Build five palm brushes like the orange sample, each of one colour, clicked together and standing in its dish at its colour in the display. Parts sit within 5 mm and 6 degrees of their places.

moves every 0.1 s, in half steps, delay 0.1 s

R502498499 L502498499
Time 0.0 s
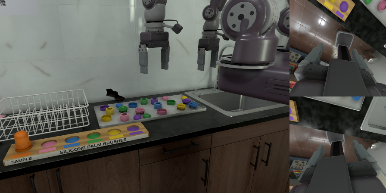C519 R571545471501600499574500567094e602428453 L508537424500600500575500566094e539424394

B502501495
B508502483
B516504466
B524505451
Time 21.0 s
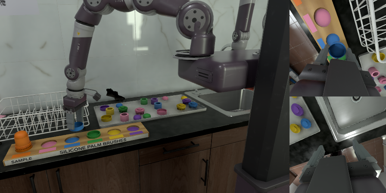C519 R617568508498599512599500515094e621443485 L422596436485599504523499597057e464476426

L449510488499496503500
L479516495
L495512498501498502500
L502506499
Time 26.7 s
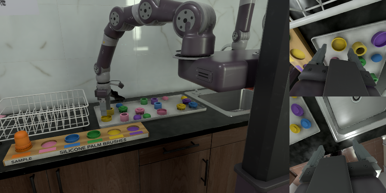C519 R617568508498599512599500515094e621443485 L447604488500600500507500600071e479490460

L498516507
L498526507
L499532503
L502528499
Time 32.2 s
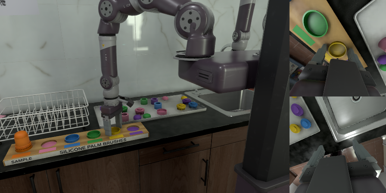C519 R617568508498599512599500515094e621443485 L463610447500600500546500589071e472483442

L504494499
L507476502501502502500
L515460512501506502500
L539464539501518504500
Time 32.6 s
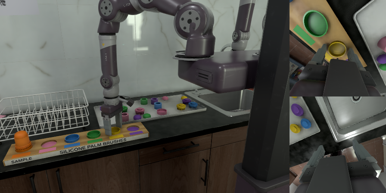C519 R617568508498599512599500515094e621443485 L464608447500600500546500589071e473481442

L563476565502530506500
L571486575504536505500
L572492577506536504500
L572492577506536504500
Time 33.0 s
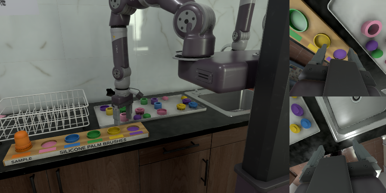C519 R617568509498599512599500515094e621443485 L477602462496600503566501576071e486475457

L573492576506536504500
L576494577508538504500
L575494580508538504500
L577494581508536504500
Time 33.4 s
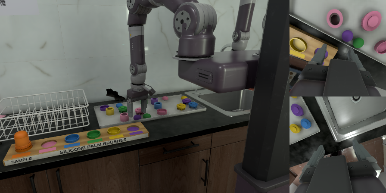C519 R617568508498599512599500515094e621443485 L493601479494599508584501554071e502474469

L578494583510534503500
L578492583509534501500
L577492581509532501500
L576496577509528501500
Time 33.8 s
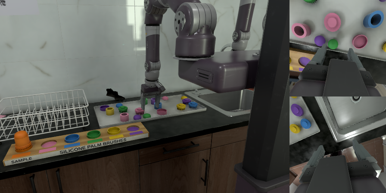C519 R617568508498599512599500515094e621443485 L508600495494599514594501534071e514474475

L569500569506524500500
L546510545504516501500
L523518522504508501500
L509514507
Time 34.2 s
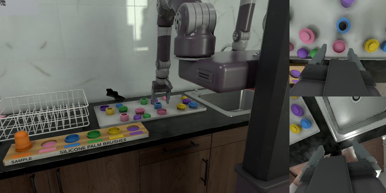C519 R617568509498599512599500515094e621443485 L521601509496598519599501517071e526476480

L503508501
hold
hold
L500498500
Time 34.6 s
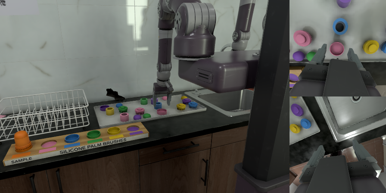C519 R617568508498599512599500515094e621443485 L522603510496598520599500516071e527479481

hold
hold
hold
L499498496
L497500497
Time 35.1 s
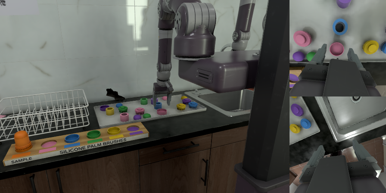C519 R617568508498599512599500515094e621443485 L522603510496598520599500516071e527479481

hold
hold
hold
L501512491
L500526487
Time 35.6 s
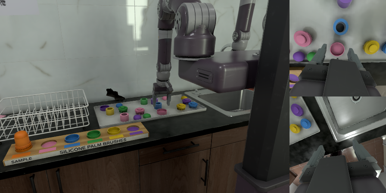C519 R617568508498599512599500515094e621443485 L522604510496598520599500516071e526480481

L499530492
L501528496
L501518497
L500508500
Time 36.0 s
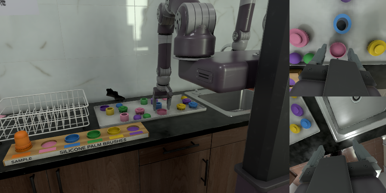C519 R617568508498599512599500515094e621443485 L522610509496598520599500516071e526485482

hold
hold
L499498498500500500482
hold
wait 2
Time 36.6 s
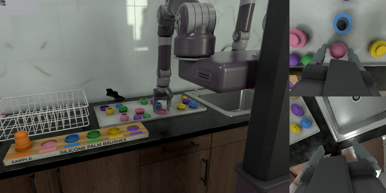C519 R617568508498599512599500515094e621443485 L522611509496598520599500516071e526486482

hold
hold
L501494497
L501476497
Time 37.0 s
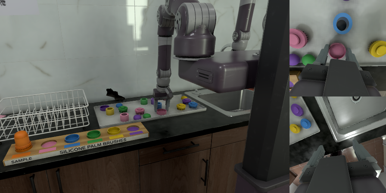C519 R617568508498599512599500515094e621443485 L522611509496598520599500516056e526486482

L496456495502498499500
L472442480500492500500
L446440462500482500500
L424462448500474500500
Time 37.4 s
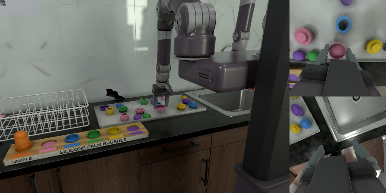C519 R617569508498599512599500515094e621443485 L519603507496598521598500519056e524478480

L410486438498470501500
L405496434498468501500
L406498431500466500500
L408498431500464500500
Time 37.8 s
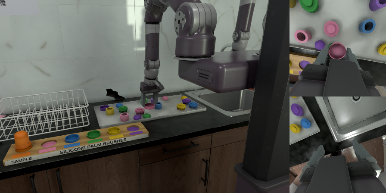C519 R617568508498599512599500515094e621443485 L501597495492598519592499539056e510472473

L409498428499464503500
L411498428499464503500
L411498428498464501500
L411496428498464501500
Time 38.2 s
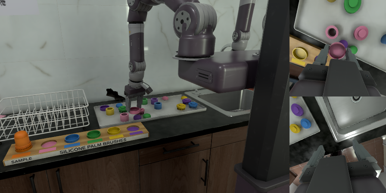C519 R617568508498599512599500515094e621443485 L479597478487598517576499565056e491471459

L411496428499464503500
L411498428499466503500
L413498427498466501500
L413496427500468500500
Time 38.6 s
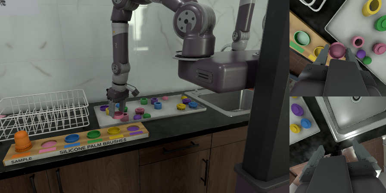C519 R617568508498599512599500515094e621443485 L462597465484598513560500580056e482471449

L411496428501470502500
L410498430498472501500
L406496433498474501500
L405494434501476502500
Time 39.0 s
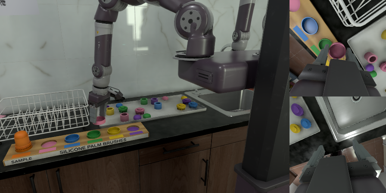C519 R617568508498599512599500515094e621443485 L443596450481598508540500592056e473473437

L403494435501478502500
L404496438500480500500
L402496445500482500500
L399496453499484503500
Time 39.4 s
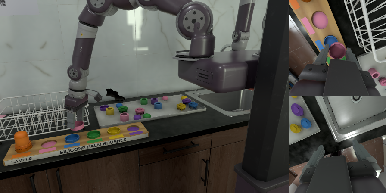C519 R617568508498599512599500515094e621443485 L419596436481598505523499597056e465480424

L398496457499486503500
L404498462501490502500
L412502467501492502500
L442510480499494503500
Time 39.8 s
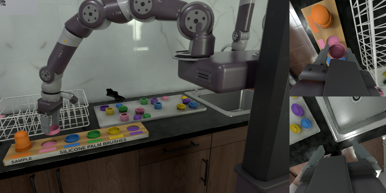C519 R617568508498599512599500515094e621443485 L397596427480598503513499599056e460495418

L475516490
L494514496
L499508498
hold
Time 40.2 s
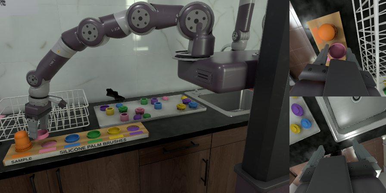C519 R617568508498599512599500515094e621443485 L391599425480598502512500599056e460502417

hold
hold
hold
hold
L506496500
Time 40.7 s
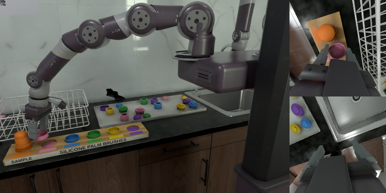C519 R617568508498599512599500515094e621443485 L391600425479598502512500599056e460503417

L507496502
hold
L504496499
hold
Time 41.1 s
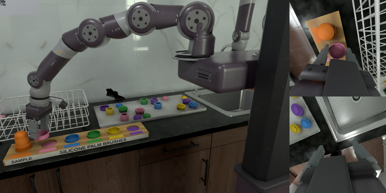C519 R617568508498599512599500515094e621443485 L391600426479598502512500599056e460502417

hold
L512500498
L520502497
L527504497
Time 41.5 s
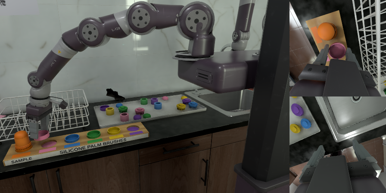C519 R617568508498599512599500515094e621443485 L392600425479598502512500599056e460501417

L531508498
L527512497
L518516498
L510518499
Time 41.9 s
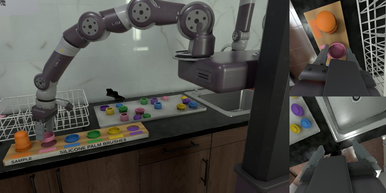C519 R617568508498599512599500515094e621443485 L398602425479598502512500599056e460498417

L504518499
L501516497
L501512497
L504510499
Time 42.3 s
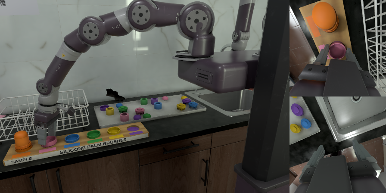C519 R617568508498599512599500515094e621443485 L398607425480598502512500599056e460501417

L504508501
hold
hold
hold
